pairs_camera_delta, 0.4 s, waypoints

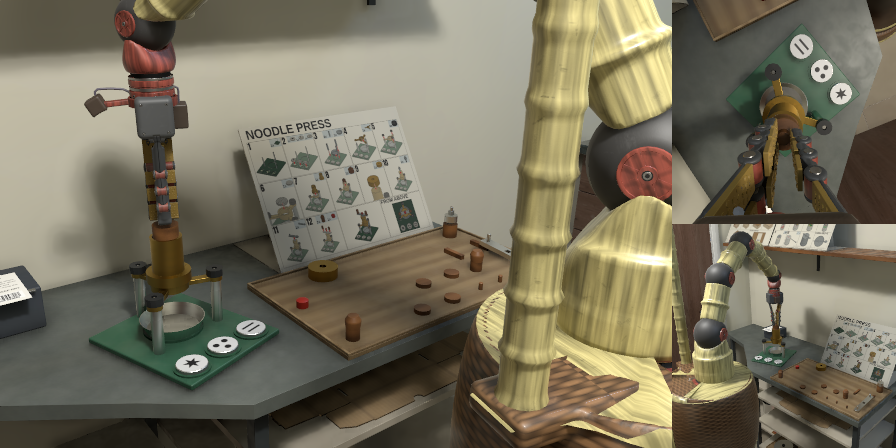R -264 -22 1044, 0 93 36, 26 35 -90, 13. Base. Camera 1372, 1 -94 -35

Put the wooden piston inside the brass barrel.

position x=+0 y=+6 z=+2 grip=-13 | base forward=+0 left=+0 turn_left=+0.0
